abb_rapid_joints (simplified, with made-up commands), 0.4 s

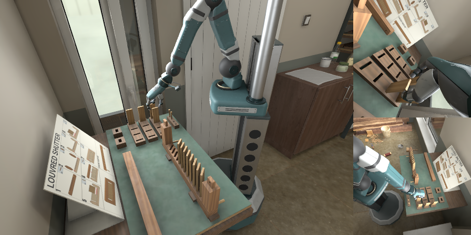R joints -19 13 141 -13 -21, 458 138 149, 13 -18 -97, 82 58 0, 29, tips 15 16 124, 15 77 125, 6 44 74. Torso joints 653. Base. Camera 146 1014 649, 18 -83 -53, -98 -18 -5
MoveAbsJ [-18.8,13.4,140.7,-13.0,-20.9], v10, fine, tool0;
g_MoveTo 29.1;
Set_thumb [14.6,16.3,124.2];
Set_index [15.2,77.2,125.5];
Set_middle [5.8,43.6,74.0];
Set_torso [652.5];
Set_base [0.0,0.0,0.0];

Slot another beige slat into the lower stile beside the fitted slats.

MoveAbsJ [-18.7,15.6,140.9,-15.5,-21.0], v40, fine, tool0;
g_MoveTo 28.7;
Set_thumb [14.6,16.4,124.2];
Set_index [15.1,77.7,125.4];
Set_middle [5.8,43.7,74.2];
Set_base [0.1,0.0,0.0];
